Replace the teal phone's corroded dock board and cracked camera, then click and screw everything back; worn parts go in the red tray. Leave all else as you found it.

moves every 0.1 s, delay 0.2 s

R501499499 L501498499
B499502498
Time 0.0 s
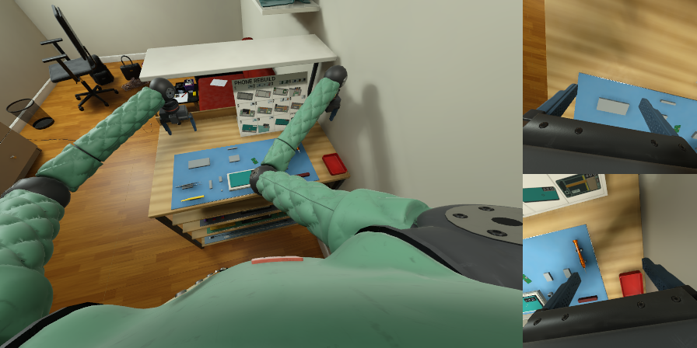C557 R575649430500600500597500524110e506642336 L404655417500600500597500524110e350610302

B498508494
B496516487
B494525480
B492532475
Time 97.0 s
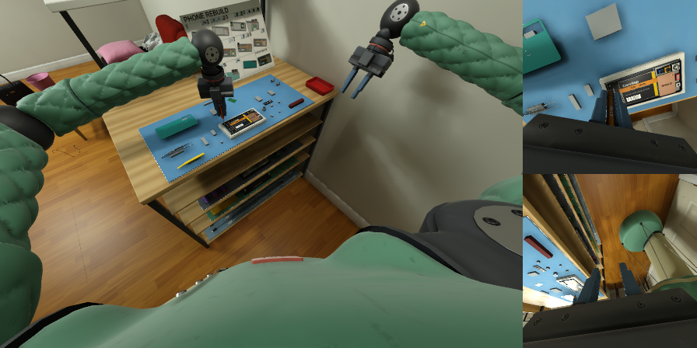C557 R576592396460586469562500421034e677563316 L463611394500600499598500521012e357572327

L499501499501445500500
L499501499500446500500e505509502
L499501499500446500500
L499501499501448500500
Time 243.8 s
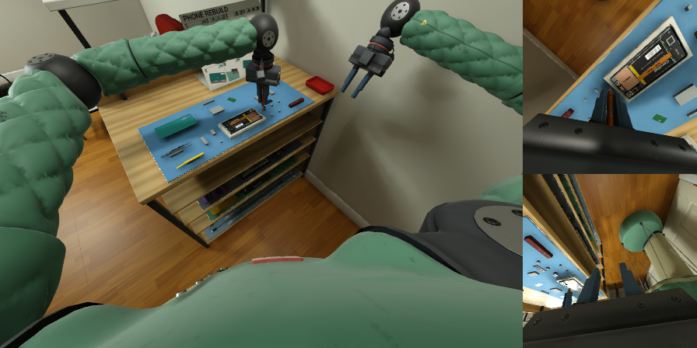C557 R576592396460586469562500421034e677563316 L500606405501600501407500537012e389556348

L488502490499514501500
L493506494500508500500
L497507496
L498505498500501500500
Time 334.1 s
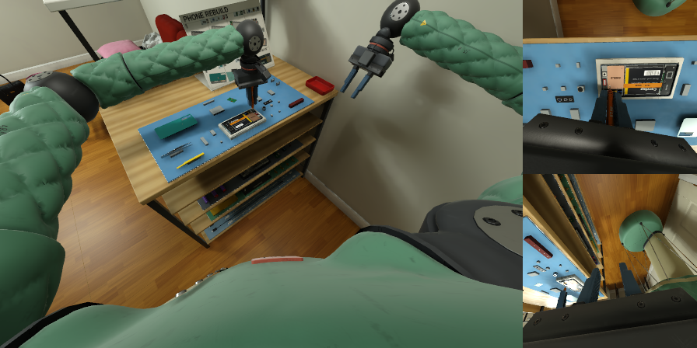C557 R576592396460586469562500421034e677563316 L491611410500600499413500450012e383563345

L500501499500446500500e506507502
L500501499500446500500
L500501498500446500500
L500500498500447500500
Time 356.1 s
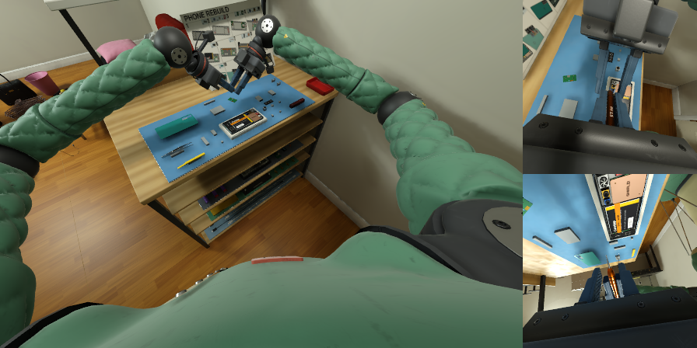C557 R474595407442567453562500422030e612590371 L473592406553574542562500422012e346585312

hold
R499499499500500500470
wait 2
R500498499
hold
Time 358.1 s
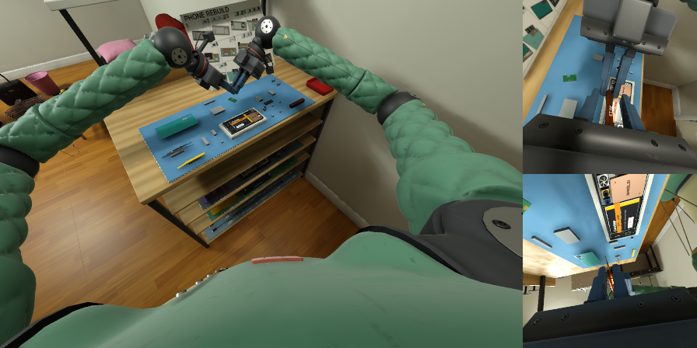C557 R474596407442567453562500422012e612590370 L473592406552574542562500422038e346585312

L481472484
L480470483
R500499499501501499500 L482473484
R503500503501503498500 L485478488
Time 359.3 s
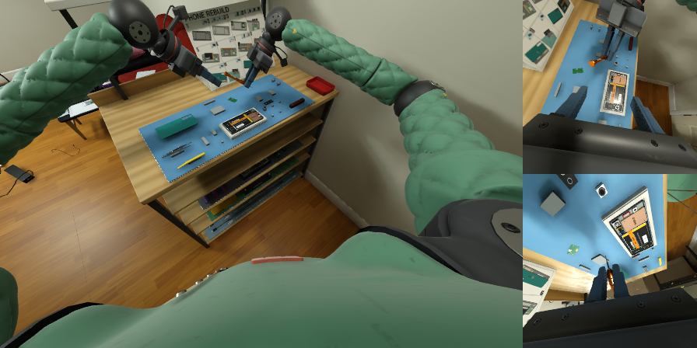C557 R486599424448583481527494404012e620581370 L462578396552574542562500422078e336577304

R527505534502524485500 L520547498
R528507534500524485500 L521549497
R529508535498524486500 L520547498
R528509535497525487500 L517542498
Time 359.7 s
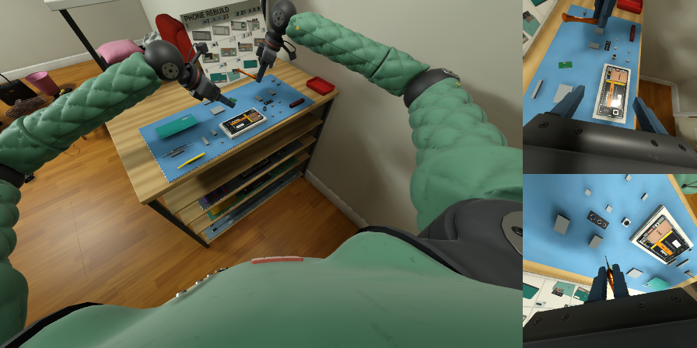C557 R499602439464593500490496401012e623573370 L471598396552574542562500422087e340587305

R528511534496525487500e481490511 L514535498
R528511534495525487500 L508527498
R528510533495525488500 L502518499
R525510530495523489500 L499511499
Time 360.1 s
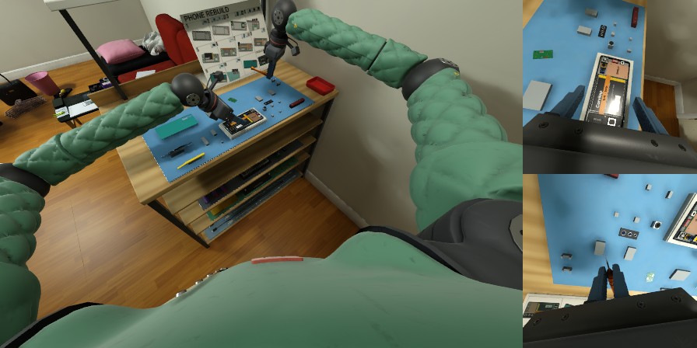C557 R511607455483599504453495412012e619568372 L478616395552574542562500422087e345598305

R523509527495520490500 L499506499
R517511520496515492500
R511513514497511494500 L500499499
R506517507499506497500
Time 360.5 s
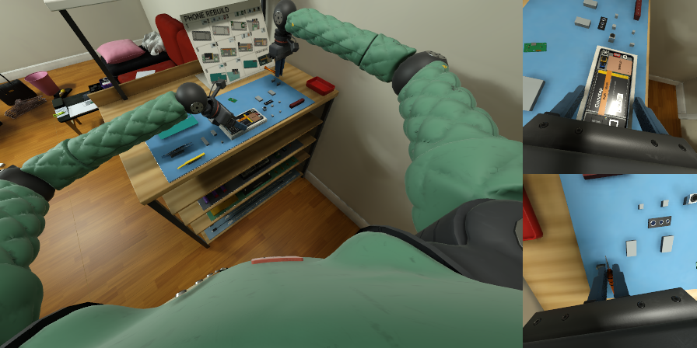C557 R522612468499600499427498432012e612565376 L478621395552574542562500422087e345601304

R502520502500502499500
R500518499500501499500
R499513498
R499507499
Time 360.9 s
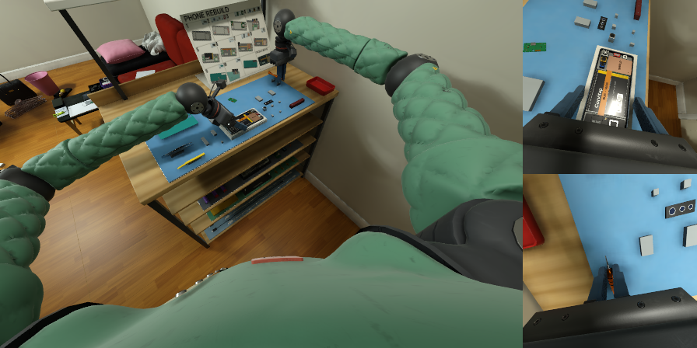C557 R525620471503600497422500438012e608567377 L478621395552574542562500422087e346601304

R499504499
R499501499
hold
hold
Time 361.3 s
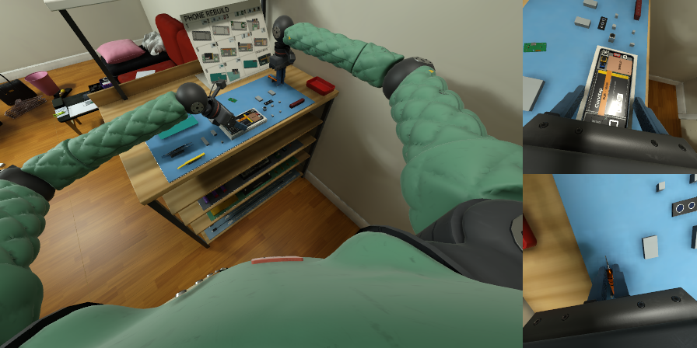C557 R525624471504600496421501438012e607569377 L478621395552574542562500422087e346601304

R499498498500500500518
hold
hold
hold
R500498499
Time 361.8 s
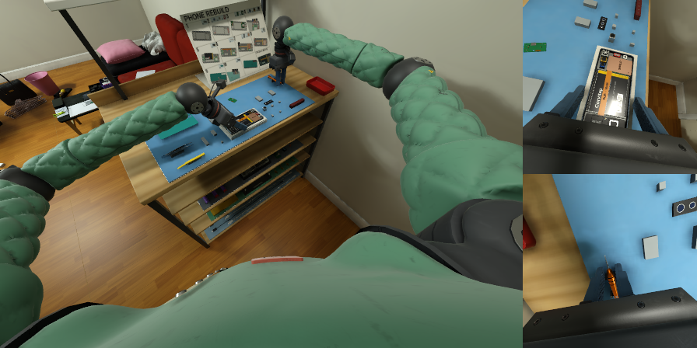C557 R525624471504600496421501438029e607569377 L478621395552574542562500422087e346601304

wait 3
L499499498500500500494
hold
hold
L500498499500500500494
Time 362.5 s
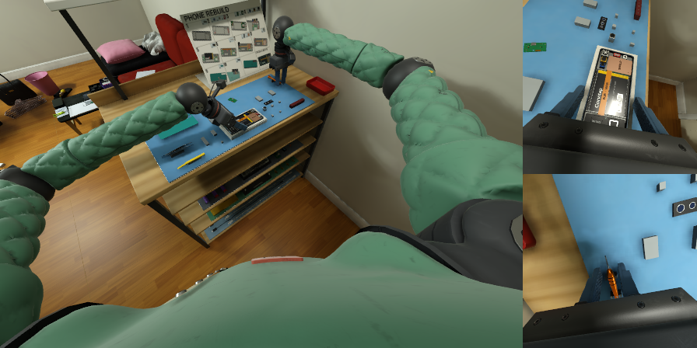C557 R525624471503600496421500438030e607569377 L478621395552574542562500422087e346601304

hold
L500498499500500500494
hold
hold
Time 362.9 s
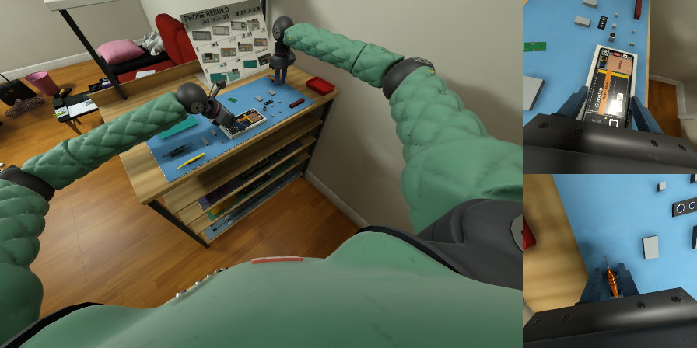C557 R525624471504600496421500438030e607569377 L478621395552574542562500422076e346601304

L500500499
L500501499
L500503499
L500505499
L500506499
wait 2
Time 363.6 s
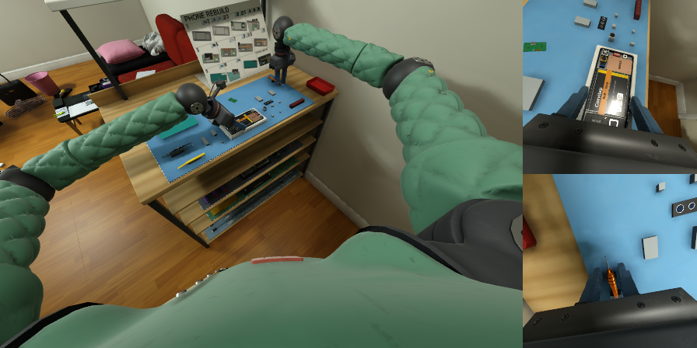C557 R525624471504600496421500438030e607569377 L478621395553574542562500422075e345602304

R499492499
R499485499
R499479496501500501500
R497478492502500502508
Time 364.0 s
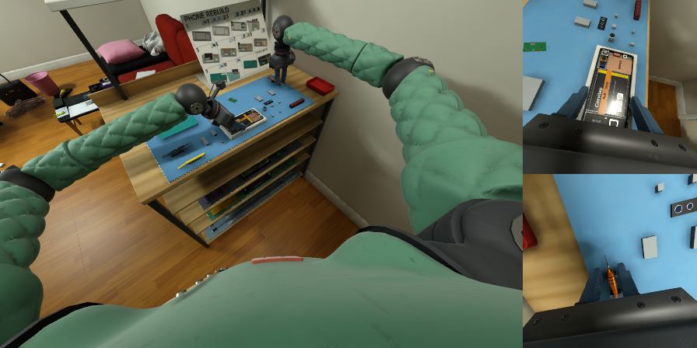C557 R525623471503600496421500438030e607569378 L478621395553574542562500422075e345602304

R493484484505500504500
R489492475508500506500
R485497464510500508500
R481497457513500510500
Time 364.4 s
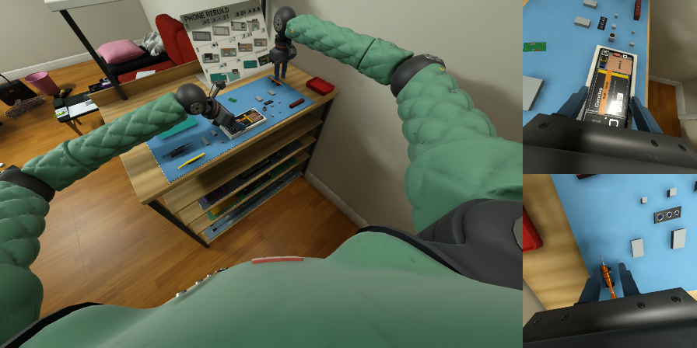C557 R523616466499600502421500438038e611567376 L478621396553574542562500422075e345602304

R480498454514500511500
R479498453514500512500
R479498452514499512500
R479498452514499512500
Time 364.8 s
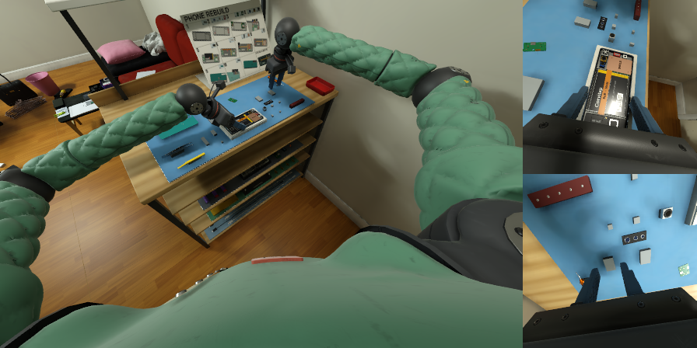C557 R515615448485596521421501438038e627571368 L478621396553574542562500422075e345602304

R479498453514500512500e520512483
R479498452514500512500e520512483
R480497452514500512500
R480496452514499512500
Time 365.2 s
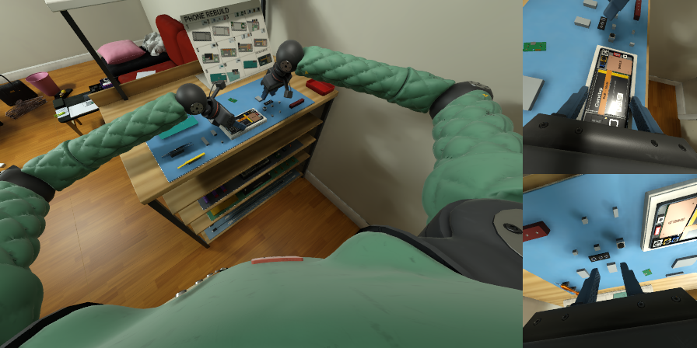C557 R506615428468585541421501438038e639576359 L478621396553574542562500422075e345602304

R481496456513499510500
R483497462511500509500
R487500471509500507500
R492504480506500505500e500512495
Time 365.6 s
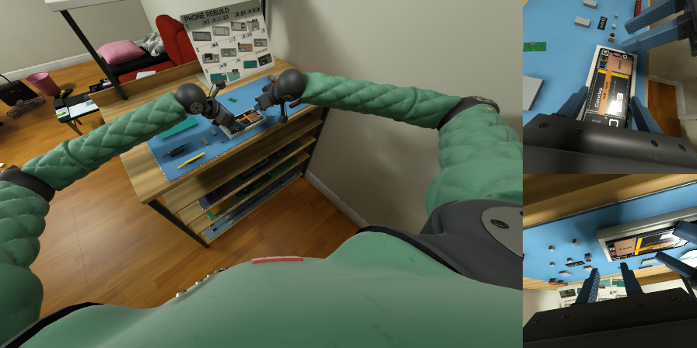C557 R498613409456569557421500438038e645582353 L478621396553574542562500422075e345602304

R495509489503500503500
R498511496
R499510498
R499505499
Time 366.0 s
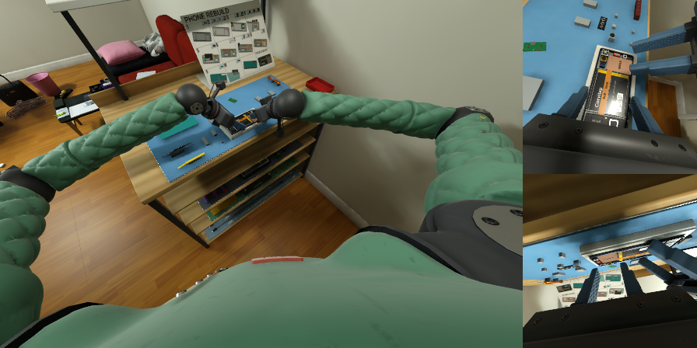C557 R495617402451562562421500438038e646588350 L478621396553574542562500422075e345602304

R499501499
hold
R500499499
hold
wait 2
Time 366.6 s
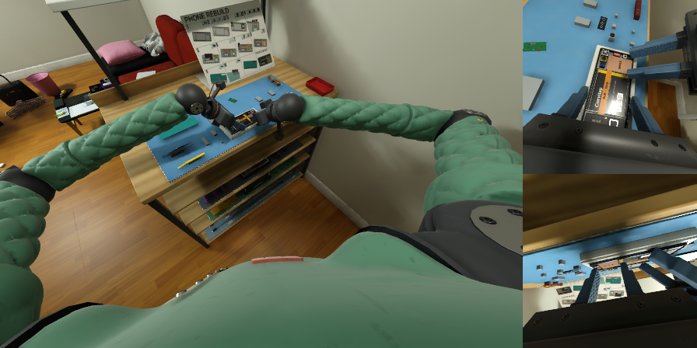C557 R495619402451562562421500438038e646590349 L478621396553574542562500422075e345602304

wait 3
R499501499
R499502499
R499503499
R499502499
R500501499
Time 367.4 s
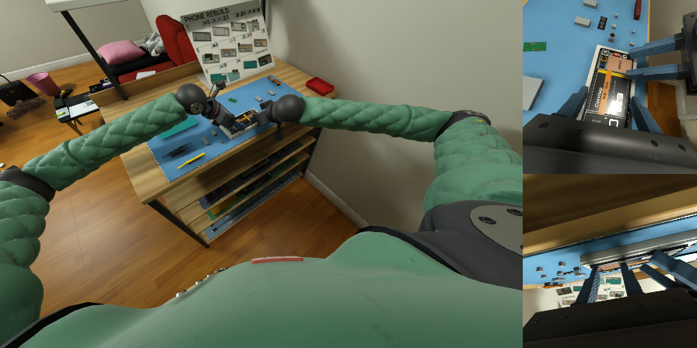C557 R495620402451562562421500438038e646590349 L478621396553574542562500422075e345602304

R500501499
hold
R499500499
hold
hold
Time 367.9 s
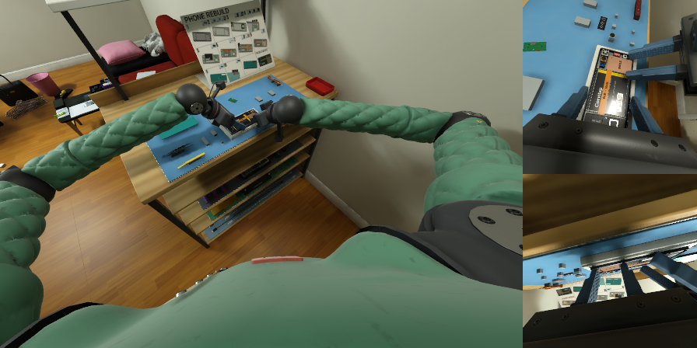C557 R495621402451562562421500438037e646591349 L478621396553574542562500422075e345602305

R499500499500500500493
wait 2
R499500499500500499493
hold
R499500499500500500500
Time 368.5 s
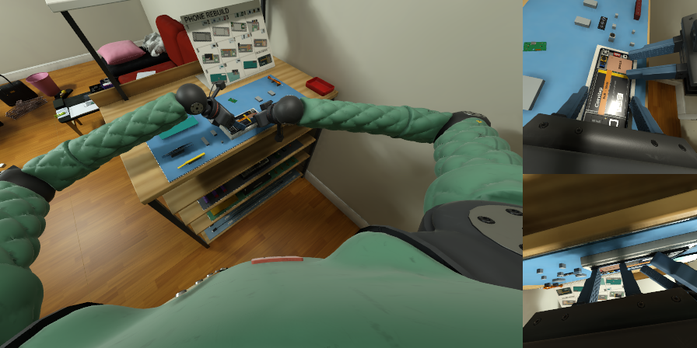C557 R495621402451561562421500438034e646591349 L477621396553574542562500422075e345602305

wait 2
R499499499
hold
R499498499
hold
R499497499
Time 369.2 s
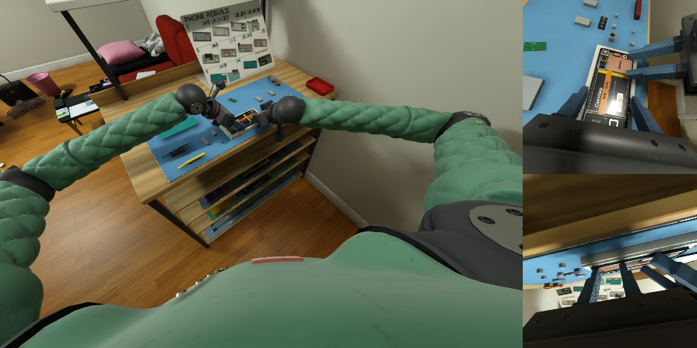C557 R495621402451562562421500438034e646591349 L477621396553574542562500422075e345602305

hold
hold
R499498499
hold
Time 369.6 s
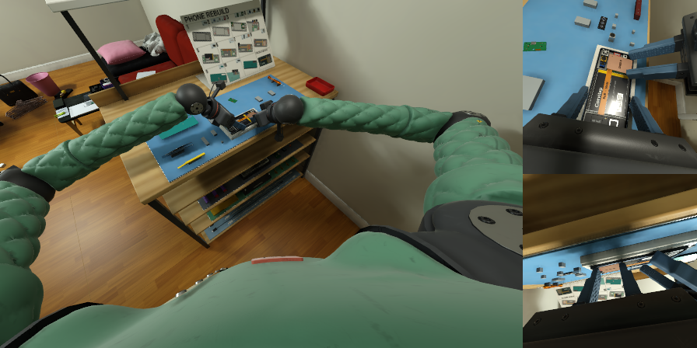C557 R495620402451562562421500438034e646591349 L478621396553574542562500422075e345602304

hold
R500498499
hold
hold
hold
R499499499500500500510
R499499499500500500506
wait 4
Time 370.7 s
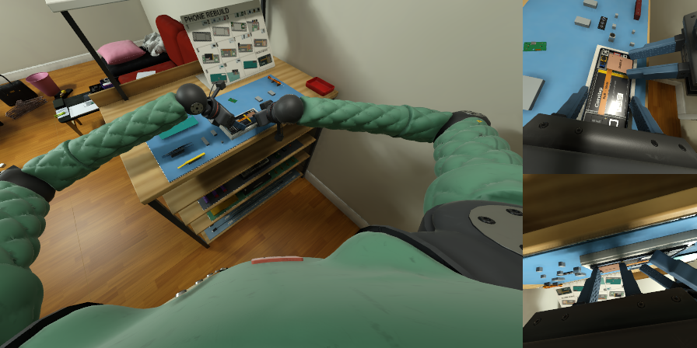C557 R495620402451562562421500438037e646591349 L478621396553574542562500422075e345602304

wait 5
R500499500
hold
R500500499
R500501499
R500501499
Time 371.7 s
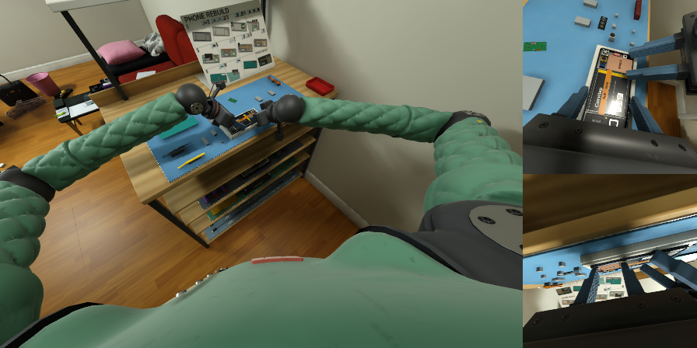C557 R495620402451562562421500438040e646591349 L478621396553574542562500422075e345602304

hold
R500501499
hold
hold
R500501499499500500497
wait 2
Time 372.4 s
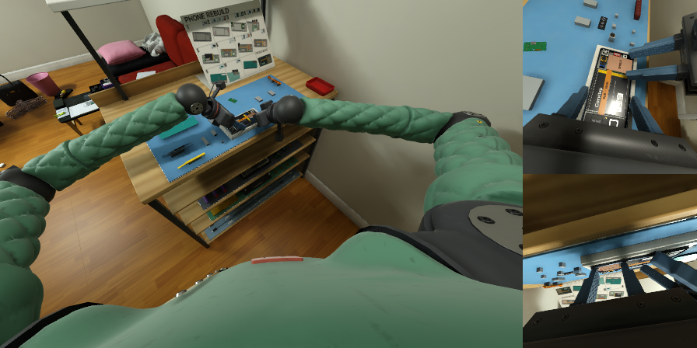C557 R495620402451561562422500438040e646591349 L478621396553574542562500422075e345602305

R499501499500500500497
R499501499499500500497
R499501499499500500497
R499500499
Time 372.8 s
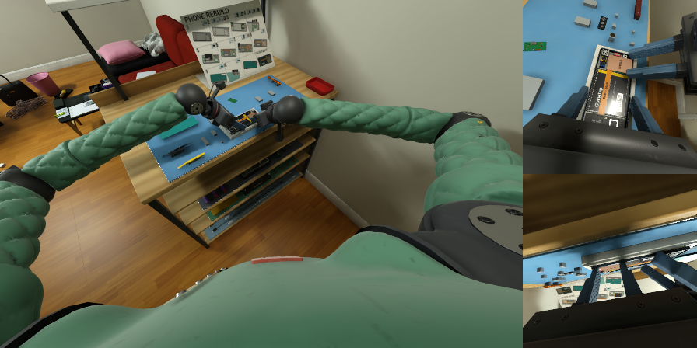C557 R495621402451561562422500438035e646591349 L477621396553574542562500422075e345602305

R499500499500501500497
hold
hold
R499499499
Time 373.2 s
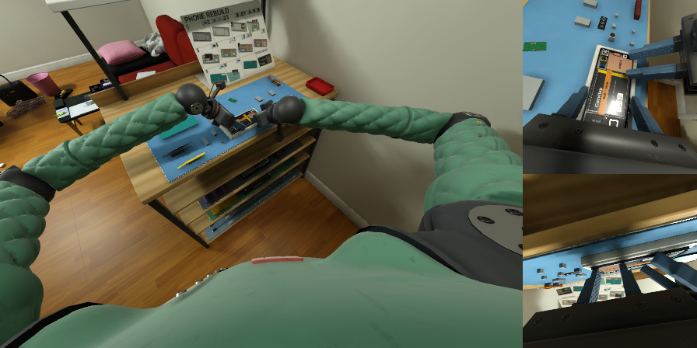C557 R495621402451561562421500438034e646591349 L477621396553574542562500422075e345602305

hold
R499498499
hold
R499497499
R500496499
R500496499
R500496500
R499496500e498496504
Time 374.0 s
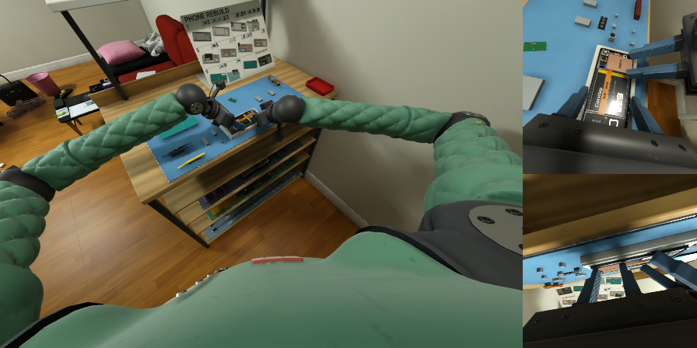C557 R495620402451562562421500438034e646591349 L478621396553574542562500422075e345602304

R499496499
hold
hold
hold
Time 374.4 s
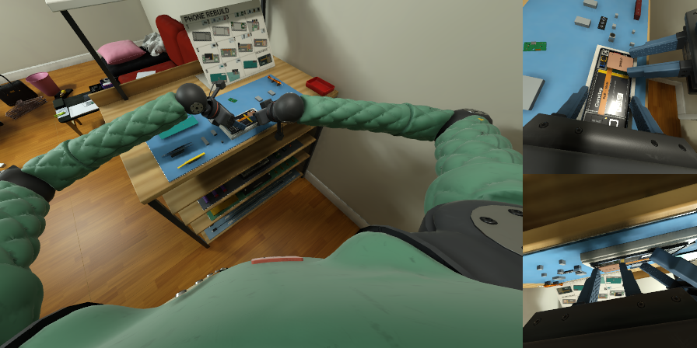C557 R495619402451561562421500438034e646589349 L478621396553574542562500422075e345602305

R500493499
R500488501
R500489506
R501493514
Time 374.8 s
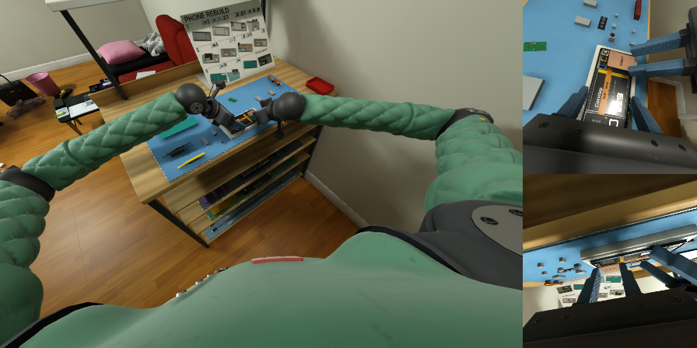C557 R496617402451561562421500438034e646589349 L478621396553574542562500422075e345602304

R503496527
R505498538
R505498545e493493508
R506498548e493492509
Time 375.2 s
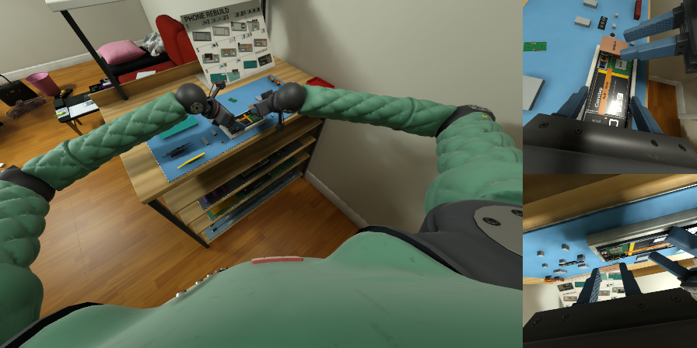C557 R497615411451562562421500438034e646587350 L478621396553574542562500422075e345602305

R506498547e492495509
R505499541500499499500e491498509 Le502500502
R504501532e490500508
R503504523501500500500e492501506
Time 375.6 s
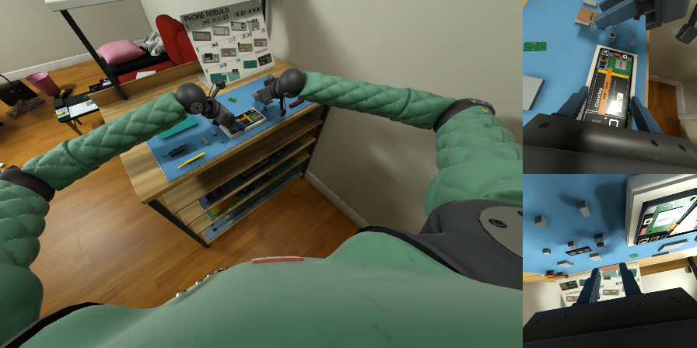C557 R499615432451562562421500438034e644584353 L478621396553574542562500422075e345602304

R502510512
R500515504
R500516500
R500512499
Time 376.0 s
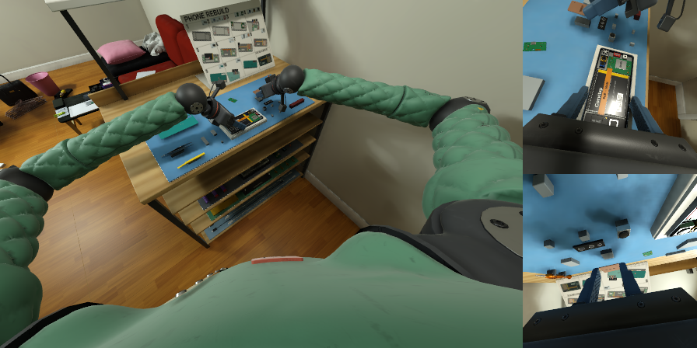C557 R500618440451562562422500438034e642584354 L478621396553574542562500422075e345601304

R499507499
R499504499
hold
hold
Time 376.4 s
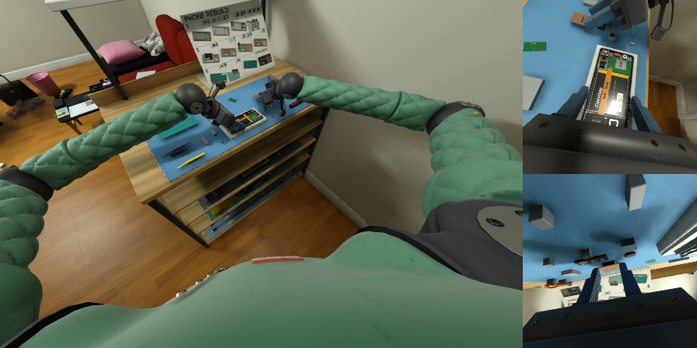C557 R500623440451562562422500438034e642587354 L478621396553574542562500422075e345601304

hold
R500500499500500500509
hold
hold
hold
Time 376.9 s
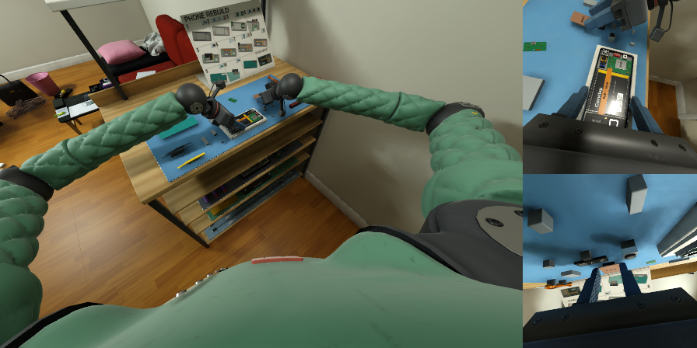C557 R500624440451561562422500438034e642587354 L478621396553574542562500422075e345601305

R499498499
hold
hold
hold
R499492499
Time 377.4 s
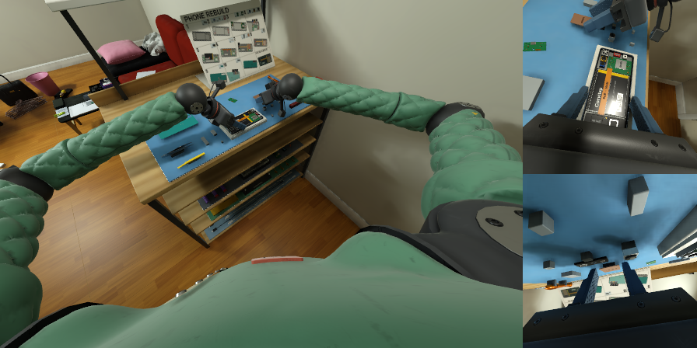C557 R500624440451561562422500438043e642587354 L478621396553574542562500422075e345601304

R499485499
R499479497500498498500
R498478495499495496474
R495484492499488492500e497479509
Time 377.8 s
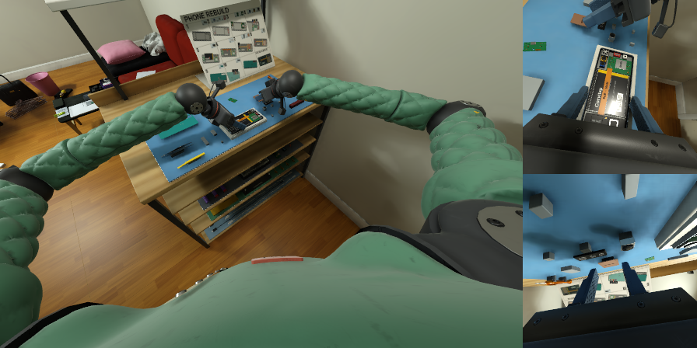C557 R500620440451562562422501438043e642586354 L478621396553574542562500422075e345601304

R493493488499482488500
R492497483498475483500
R491499480497471479500
R491499479497468478500
